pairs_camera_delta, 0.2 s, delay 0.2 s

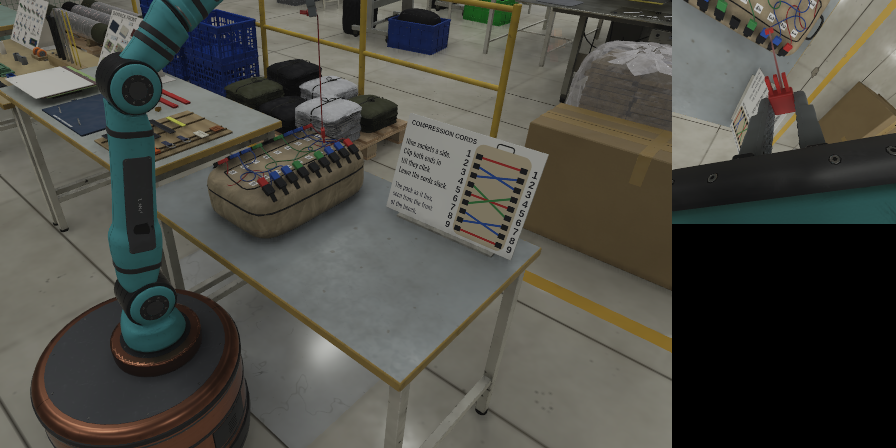R -63 -565 1362, 19 73 66, -5 -66 75, 22. Camera 884, 0 -83 -56

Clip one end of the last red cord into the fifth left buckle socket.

position x=-77 y=+24 z=+59 rotation rx=+0.4 ry=+3.1 rz=+7.7 grip=-22
